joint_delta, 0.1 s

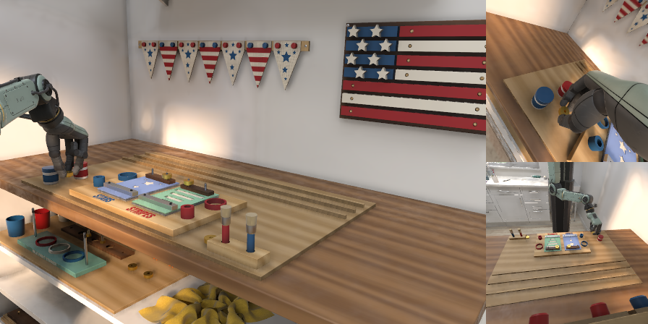R joints -66 -4 100 -13 -59 21, 297 428 55, 2 2 -100, 68 74 3, 18, tips 20 36 149, 31 73 150, 8 73 150, -13 52 67. Torso joints 780. Base. Camera 192 -825 380, 45 86 -24, 89 -45 2

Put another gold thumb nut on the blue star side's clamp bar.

R567500527613495316485t500510497i499495499m500495498r500500500 B500500500
